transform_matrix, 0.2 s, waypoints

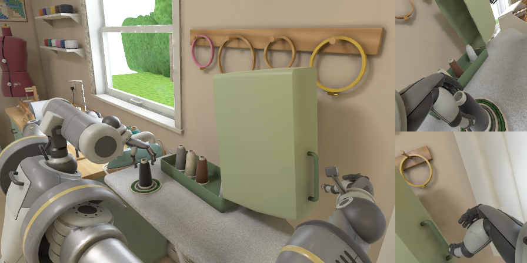R 697 -477 1150, 48 78 -40, 88 -44 19, 44, tips 12 11 104, 18 68 105, 4 68 105, -10 68 102, -24 70 91. L 578 199 984, 0 -25 -97, -85 51 -13, 54, tips 13 -6 105, 18 -72 106, 3 -72 105, -10 -72 102, -23 -73 92. Camera 81 -680 1478, 63 70 -34, 75 -66 1
right matrix: 0.030 0.878 0.477 0.697 0.441 -0.440 0.782 -0.477 0.897 0.187 -0.400 1.150; gripper: 0.044; thumb: 0.012 0.011 0.104; index: 0.018 0.068 0.105; middle: 0.004 0.068 0.105; ring: -0.010 0.068 0.102; little: -0.024 0.070 0.091
left matrix: -0.529 -0.849 0.001 0.578 -0.822 0.512 -0.250 0.199 0.211 -0.133 -0.968 0.984; gripper: 0.054; thumb: 0.013 -0.006 0.105; index: 0.018 -0.072 0.106; middle: 0.003 -0.072 0.105; ring: -0.010 -0.072 0.102; little: -0.023 -0.073 0.092

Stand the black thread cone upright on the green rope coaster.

right matrix: 0.030 0.878 0.478 0.697 0.441 -0.441 0.782 -0.477 0.897 0.187 -0.400 1.150; thumb: 0.013 0.011 0.104; index: 0.018 0.067 0.105
left matrix: -0.530 -0.848 0.002 0.578 -0.821 0.513 -0.250 0.198 0.211 -0.134 -0.968 1.016; gripper: 0.053; thumb: 0.012 -0.006 0.105; index: 0.018 -0.073 0.106; little: -0.023 -0.074 0.092
